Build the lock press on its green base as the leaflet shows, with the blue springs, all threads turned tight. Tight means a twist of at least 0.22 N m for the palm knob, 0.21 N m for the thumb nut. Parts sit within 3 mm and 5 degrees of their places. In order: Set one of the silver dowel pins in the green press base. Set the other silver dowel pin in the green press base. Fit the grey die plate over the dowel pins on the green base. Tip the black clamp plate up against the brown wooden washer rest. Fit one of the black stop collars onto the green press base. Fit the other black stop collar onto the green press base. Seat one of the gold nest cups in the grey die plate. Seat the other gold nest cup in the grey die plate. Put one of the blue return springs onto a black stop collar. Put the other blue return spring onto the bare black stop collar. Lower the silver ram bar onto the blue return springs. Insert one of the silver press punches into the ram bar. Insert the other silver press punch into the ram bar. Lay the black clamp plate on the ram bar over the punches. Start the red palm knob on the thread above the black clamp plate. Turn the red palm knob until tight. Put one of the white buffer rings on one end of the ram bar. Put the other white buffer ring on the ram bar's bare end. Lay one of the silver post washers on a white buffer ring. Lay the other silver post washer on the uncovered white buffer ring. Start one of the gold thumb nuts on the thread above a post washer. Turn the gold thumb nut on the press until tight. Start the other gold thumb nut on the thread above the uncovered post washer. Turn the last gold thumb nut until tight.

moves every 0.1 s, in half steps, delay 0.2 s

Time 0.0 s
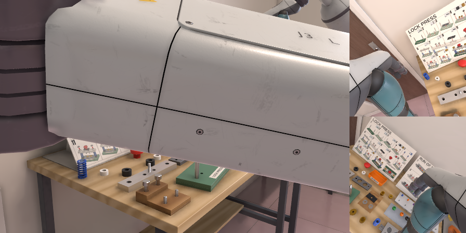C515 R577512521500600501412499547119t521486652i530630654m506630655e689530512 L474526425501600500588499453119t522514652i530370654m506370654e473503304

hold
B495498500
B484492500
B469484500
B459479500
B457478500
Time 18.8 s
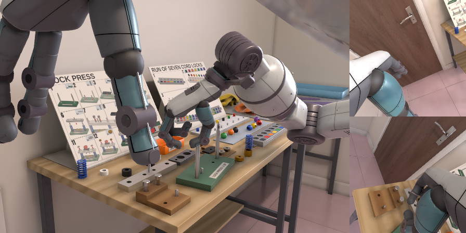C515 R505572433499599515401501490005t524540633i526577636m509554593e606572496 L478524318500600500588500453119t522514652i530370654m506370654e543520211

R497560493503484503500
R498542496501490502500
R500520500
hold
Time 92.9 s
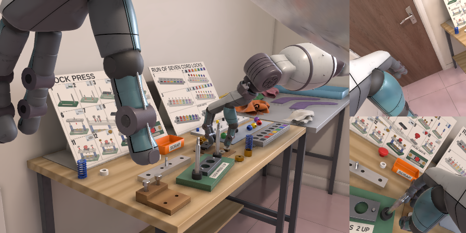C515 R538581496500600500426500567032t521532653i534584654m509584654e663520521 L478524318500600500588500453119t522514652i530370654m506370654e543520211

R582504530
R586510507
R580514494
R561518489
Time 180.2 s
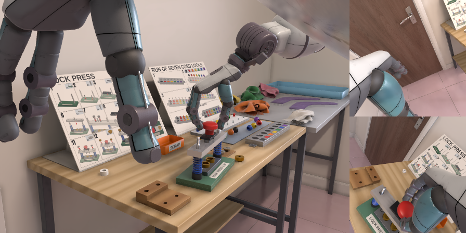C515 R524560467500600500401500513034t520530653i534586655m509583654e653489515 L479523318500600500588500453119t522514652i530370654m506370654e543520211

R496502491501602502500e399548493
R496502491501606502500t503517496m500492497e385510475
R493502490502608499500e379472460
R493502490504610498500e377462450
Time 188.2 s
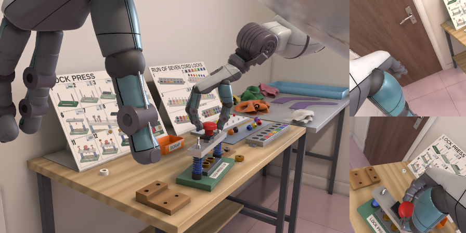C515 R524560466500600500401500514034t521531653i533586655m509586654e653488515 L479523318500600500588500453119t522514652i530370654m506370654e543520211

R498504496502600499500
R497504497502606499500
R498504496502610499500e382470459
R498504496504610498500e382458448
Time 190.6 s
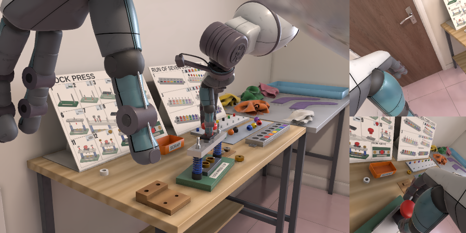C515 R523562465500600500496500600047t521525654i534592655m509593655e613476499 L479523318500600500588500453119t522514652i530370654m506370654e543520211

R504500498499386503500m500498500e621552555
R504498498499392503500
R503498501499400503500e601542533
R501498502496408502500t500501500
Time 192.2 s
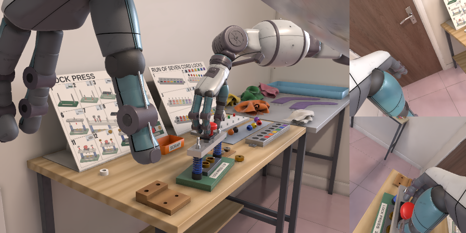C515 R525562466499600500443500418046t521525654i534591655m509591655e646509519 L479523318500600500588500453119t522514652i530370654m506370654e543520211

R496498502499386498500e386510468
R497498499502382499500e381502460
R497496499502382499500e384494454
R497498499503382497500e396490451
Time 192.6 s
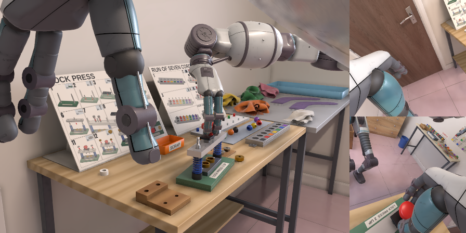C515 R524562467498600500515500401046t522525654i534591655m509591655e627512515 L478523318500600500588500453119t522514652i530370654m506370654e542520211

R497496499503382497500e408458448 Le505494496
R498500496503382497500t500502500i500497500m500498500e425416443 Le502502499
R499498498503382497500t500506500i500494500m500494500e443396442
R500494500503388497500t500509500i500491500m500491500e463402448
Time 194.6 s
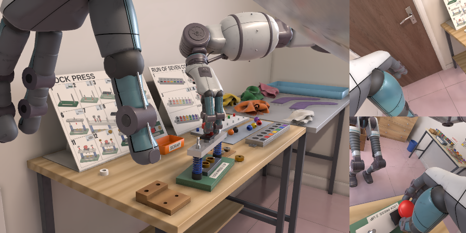C515 R524562467501600502506501400035t521530653i535586655m509585654e622497511 L478524318500600500588500453119t522514652i530370654m506370654e543520211

R504494498497600503500
R503494497500590504500
R503494497500578504500e562460497
R501494497500572504500
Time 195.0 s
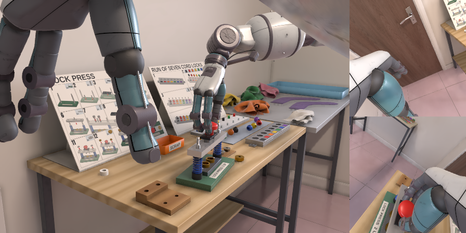C515 R524562467501600500438501421035t521530653i535586655m509585654e643496516 L478523318500600500588500453119t522514652i530370654m506370654e543520211

R501494497501568502500e535460491
R503494497501564502500e525486498
R500496496501562502500e515508504
R500496496502564504500e505520507
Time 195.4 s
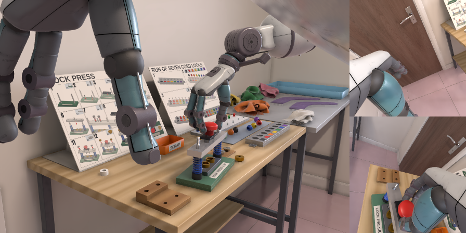C515 R524562467501600500406500466035t521530653i535586655m509585654e653488515 L478524318500600500588500453119t522514652i530370654m506370654e543520211

R500496496501568502500e493532509
R499496494503570501500e479542511
R498496494503574501500e460546508
R497496493503586501500e434550504
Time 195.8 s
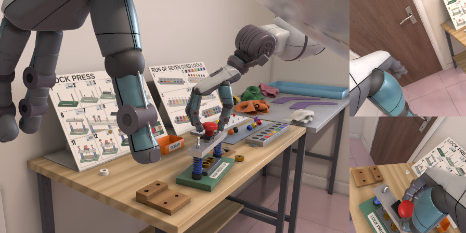C515 R525562467500600499401500513035t521530653i534586655m509585654e652494517 L479523318500600500588500453119t522514652i530370654m506370654e543520211

R497496493503598501500t505518496i498490497m500493498e410530493
R497496493503606501500e393498478
R495496493503608501500e381470462
R495496493504610498500e379454452
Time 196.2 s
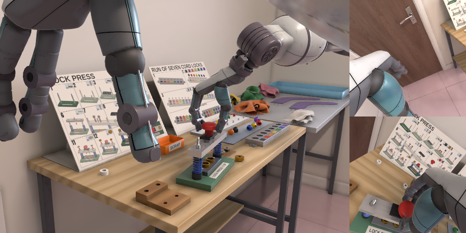C515 R525562467499600499424500564035t520530653i534586655m509585654e642501517 L479523318500600500588500453119t522514652i530370654m506370654e543520211

R495496493504610498500e381460446
R495496493504610498500e389452439
R496498495504610498500e403434431
R496496495504610498500e415420423
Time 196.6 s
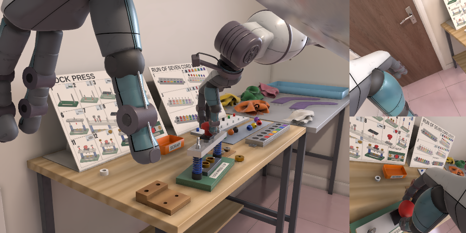C515 R524562466499600499491501600035t521531653i534586655m509585654e620494509 L478523318500600500588500453119t522514652i530370654m506370654e543520211

R497496497504604498500e432434431
R496496500504576498500e455452450
R497496499501546497500e477472471
R498496501500530500500
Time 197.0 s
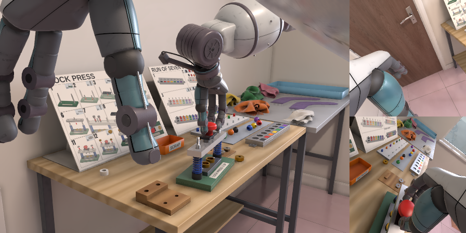C515 R524562466499600500561501579035t522531653i534587655m509586654e604481496 L478524318500600500588500453119t522514652i530370654m506370654e543520211

R498496501500526500500e486494487
R498498496501524497500e484446457
R499498498499524498500e485398424
R500496500501526502500e484392411
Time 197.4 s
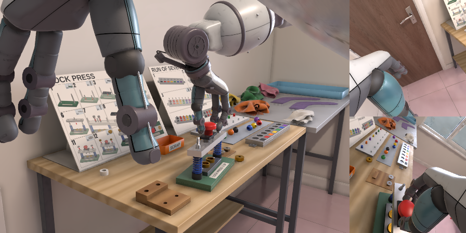C515 R524562466499600500577501564035t522531653i534587655m509585654e600478492 L478523318500600500588500453119t522514652i530370654m506370654e543520211

R499496503501526502500e484414418
R500496504502520499500t502508498i499494499m500496499e487444438
R500496504502510499500t499500500i500499500m500500501
R501496502500480500500t500499500i500501500m500501500e508506514
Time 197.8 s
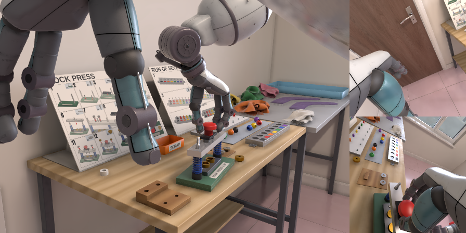C515 R524562466499600500587500548035t523530653i534587655m509585654e596457474 L478524318500600500588500453119t522514652i530370654m506370654e543520211

R500498500499436498500i500501500e530544565
R501500497499402498500i500501500m500501500e547576600
R499504498500390500500t500499500i500501500m500501500e558586606
R499502498501390502500t500497500i500504500m500504500e568574593
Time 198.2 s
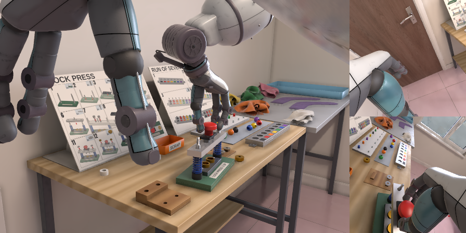C515 R524562466500600500571500570039t523529653i534589655m509587655e599460479 L478524318500600500588500453119t522514652i530370654m506370654e543520211

R499502498501390502500m500504499e577566583
R500500496498390501500i500501500e588576584
R503500497498390501500e600590586
R504502498498390501500t500499500m500499500e609600582
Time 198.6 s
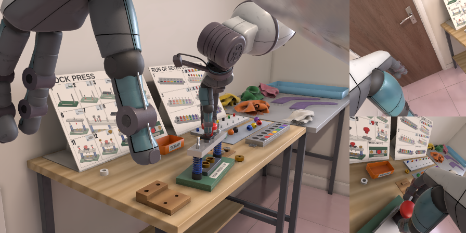C515 R523562466500600501501499600045t522527653i534593655m509591654e612475497 L478524318500600500588500453119t522514652i530370654m506370654e543520211

R503502501498388501500
R503502501498392501500
R502498499497398503500
R502500499497404503500
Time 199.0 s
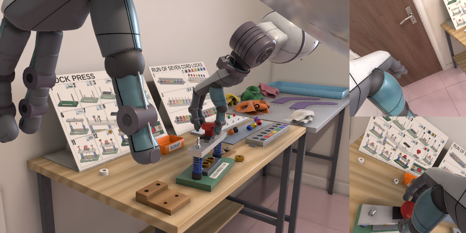C515 R524562466501600501431500572045t522526653i534592655m509591654e632492513 L478524318500600500588500453119t522514652i530370654m506370654e543520211

R501500502496412502500e571532518
R501504502496418502500t499499500i499500500
R500502500496422502500
R500502500496424502500
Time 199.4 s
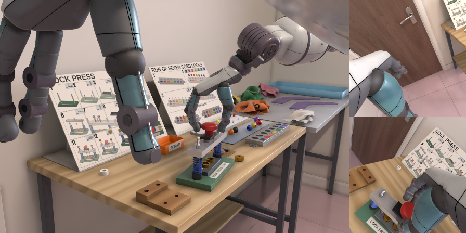C515 R524561466500600502401500515045t522526653i534592655m509591654e649501518 L479523318500600500588500453119t522514652i530370654m506370654e543520211

R500500500498426501500e502520504
R501502502497426499500
R498500501497426499500
R498502501497424499500e460526498
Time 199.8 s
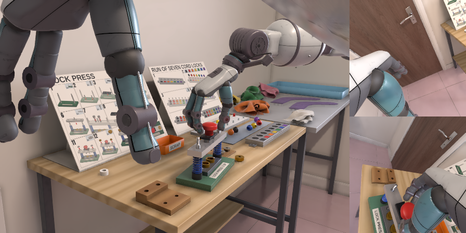C515 R524562466499600502407500462046t522525653i533592655m509591654e653506520 L478523318500600500588500453119t522514652i530370654m506370654e543520211

R498502501497420499500
R498500501499412498500e429522491
R498500501498404496500i500497500m500498501e413514485
R497500499498396496500i500493500m500495501
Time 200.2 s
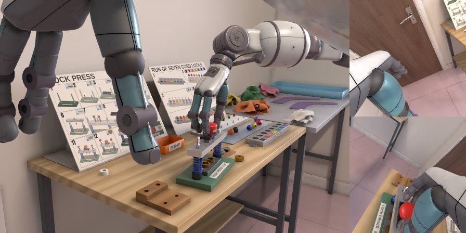C515 R525562466498600501441500419046t522525653i533592655m509591654e646511519 L479524318500600500588500453119t522514652i530370654m506370654e543520211

R497500499499404498500i500490500m500492500e402508474
R497500499501442497500i500494500
R499498498m500494500
R502498499501496497500t500503500i500497499m500499500
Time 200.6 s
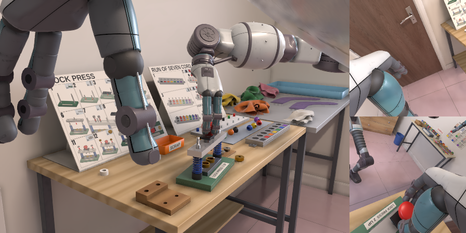C515 R524562466498600500504500400039t522525653i534584655m509585655e629514516 L478524318500600500588500453119t522514652i530370654m506370654e543520211

Rt500510499i500494499m500498499
Rt501514498i499492498m500496498
R500500500499508498500i499493498m500495498
R500500500500530500500t501514498i499491498m500493498
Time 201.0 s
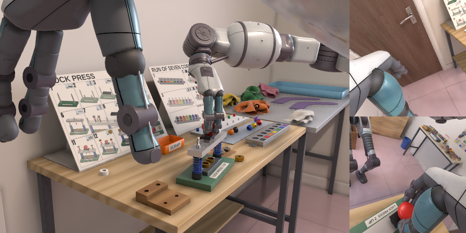C515 R524562466499600500508500400037t521526653i534583655m509583655e625514515 L479523318500600500588500453119t522514652i530370654m506370654e543520211

R501500502500544500500
R503500501498532501500
Rt502516497i498491498m500493498
Rt503518496i498489497m499491497
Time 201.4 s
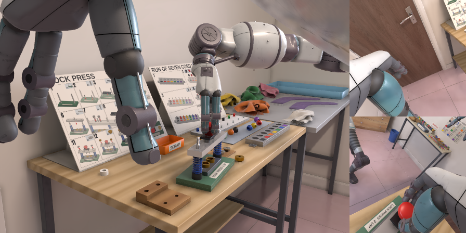C515 R524562467500600500486500401035t520527653i534582655m509583655e631514517 L479523318500600500588500453119t522514652i530370654m506370654e543520211

Rt503515497i498491498m499493497
Rt503514497
R500500500500524500500t503517496i499490497m500492497e524488505
R501500502502564499500t503519496i499489497m500491497
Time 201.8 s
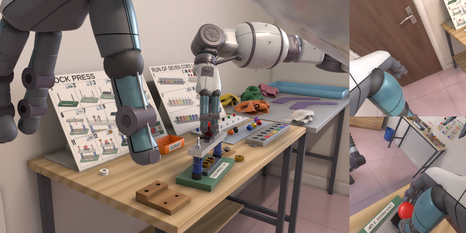C515 R524562467499600500485500401035t521527653i534582655m508582655e632514517 L478524318500600500588500453119t522514652i530370654m506370654e543520211

R503500501501576502500t503521496
R503498501499548503500i498489497
Rt504520496
hold
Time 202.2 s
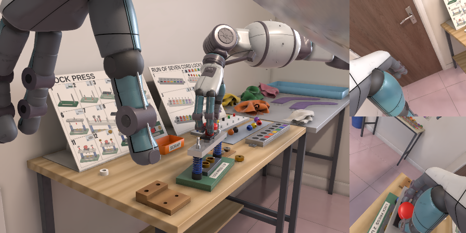C515 R524562467500600500450500414035t520527653i534582655m509582654e640512519 L479523318500600500588500453119t522514652i530370654m506370654e543520211

R500500500
R502500499500508500500
R503500501500538500500e530484504
R501500502500566500500
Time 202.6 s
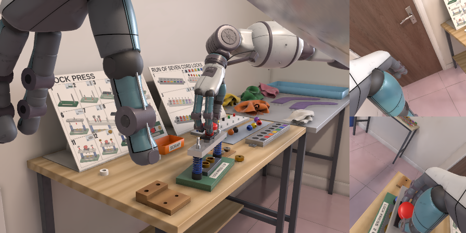C515 R524562467499600500447500415035t520527653i534582655m509582655e642512519 L478524318500600500588500453119t522514652i530370654m506370654e543520211

R503498501501568502500
R503498501501540502500
hold
Rt506520496i498488497m500490496
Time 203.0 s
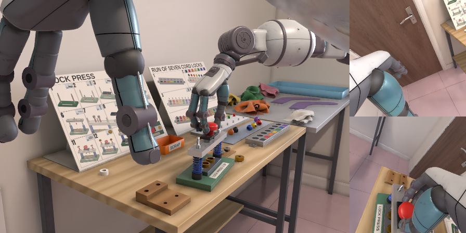C515 R524561467499600500419500441035t520527653i534582655m509583655e649509520 L479524318500600500588500453119t522514652i530370654m506370654e543519211

R503498501500502500500
R503498501
hold
R502500499500512500500e508486499
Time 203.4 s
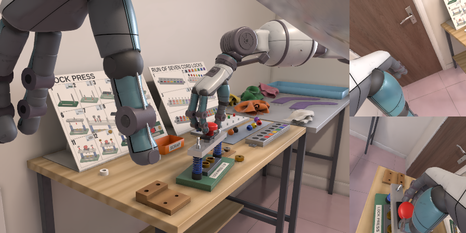C515 R524561467499600500418499443035t520527653i534583655m509583655e651509520 L478524318500600500588500453119t522514652i530370654m506370654e543520211

R503500501500538500500
R503498501502560499500
R503498501500564500500
R503498501501542502500t507519496
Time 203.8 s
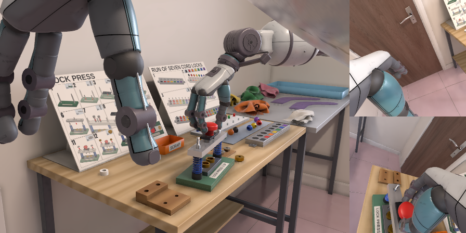C515 R524562467499600500410499457035t520528653i535582655m509583654e652507520 L478524318500600500588500453119t522514652i530370654m506370654e543520211

R503498501501518502500
hold
hold
R502498499501532497500t509519496e492510501
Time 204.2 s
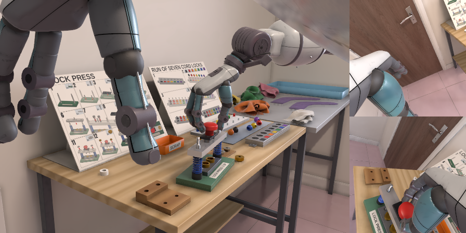C515 R524561467498600500402498480035t519528653i535582655m510583655e655504519 L478524318500600500588500453119t522514652i530370654m506370654e543520211

R502498499501560497500e484522503
R502498499500572500500e473536503
R500498500501550502500
R501498502503524501500t510519496m499488496
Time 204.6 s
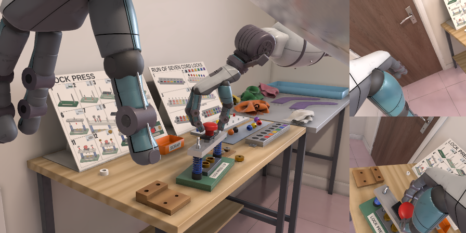C515 R524561467499600500401499511035t519528653i535582655m510584655e652509520 L478524318501600500588499453119t522514652i530370654m506370654e542521211

R503498501502508499500
hold
R503498501500508500500t512520496i497489497e496508502
R502498499500538500500e470528500 Le500496500
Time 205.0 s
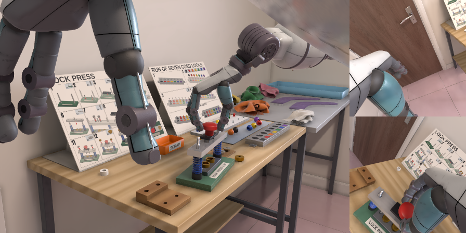C515 R524561467499600500402499520034t519528653i535581655m509584655e650510520 L478524318500600500588500453119t522514652i530370654m506370654e543520211

R502498499500576500500e434536493
R500500500502574499500
R501500502502542499500t508518496m498486495
hold
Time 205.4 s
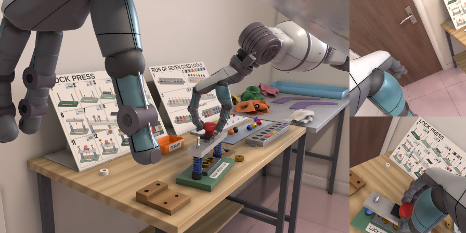C515 R524561466499600499413499550032t524530653i534580655m510585655e645514520 L479524318500600500588500453119t522514652i530370654m506370654e543520211

Rt502516496i498493498m499485495
hold
R505500507502532499500t500515496
R505502507501576497500
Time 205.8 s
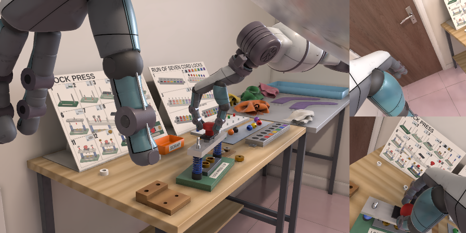C515 R524561466499600500418499558030t528531653i534578654m509585655e640515519 L478524318500600500588500453119t522514652i530370654m506370654e543520211

R506502508501578497500e423484478
R507502506502546499500
R509502505i499496499
hold
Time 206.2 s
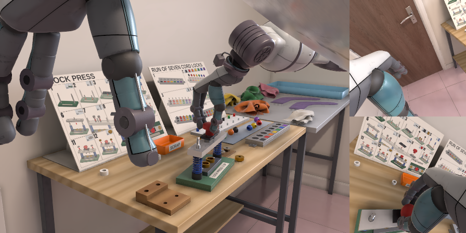C515 R523561466498600500446499584030t525530653i533576654m510585655e630513516 L478524318501600500588499453119t522514652i530370654m506370654e543520211

Rt502516497i499497499
Rt501510498i499498499m499491497
Rt500502500i500499500m500498500
Rt500499500i500501500m500501500
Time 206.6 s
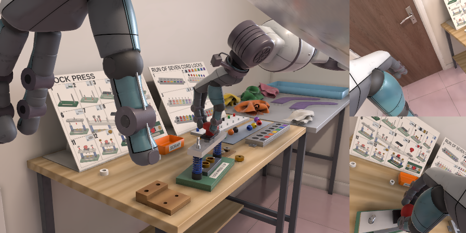C515 R523561466498600500448499585030t525530653i534576654m510585655e628512516 L478524318500600500588500453119t522514652i530370654m506370654e543520211

hold
Rt499499500i499501500
Rm500501500
R503498503t498497500i499502500m500504500
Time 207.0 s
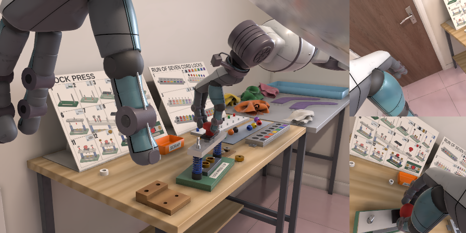C515 R524561466498600500449499586034t526528653i534579654m510587655e628512516 L478524318500600500588500453119t522514652i530370654m506370654e543520211

R503484503t498496499i499503499
R496474502
R478474499t500499500
R456482495t497504500i500503500m499495499
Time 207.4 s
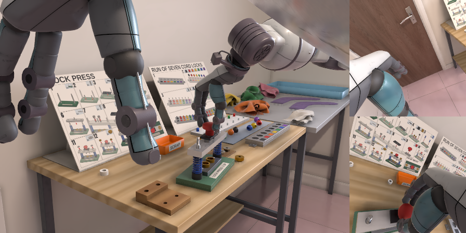C515 R524559467499600501449499586041t524524653i533582654m510590655e628512516 L478524318500600500588500453119t522514652i530370654m506370654e543520211

R431490492499498498500t497505501i500503501m499494499
R414496493t498505500e434488472
R403502491500498500500t499504501i500502501
R398504491501498502500t500503500i500499500m500498500
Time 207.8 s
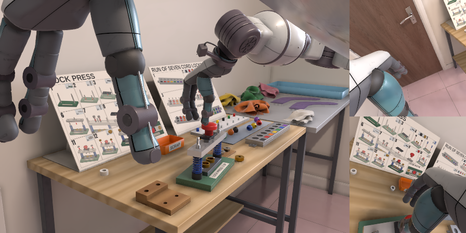C515 R511555466500600500449500586037t521528653i533585654m509585654e617510511 L478524318500600500588500453119t522514652i530370654m506370654e543520211

R396512490501496502500t500501500m500499500e422502459
R394514491t500502500m500501500
R394520491m500501500
R397526492501498502500t500501500
